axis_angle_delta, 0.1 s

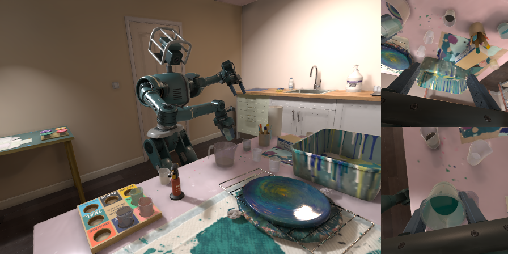R 436 9 171, 8 42 -90, 98 -21 -1, 55. L 408 246 389, 49 -13 -86, 26 97 0, 87. Base. Camera 925 -1009 539, -58 77 -26, 81 58 -7

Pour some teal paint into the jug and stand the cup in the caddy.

right position: -0.2 -0.6 -0.1; rotation: -0.98 0.21 0.00 14.7; gripper: 4.9
left position: 0.0 0.0 0.0
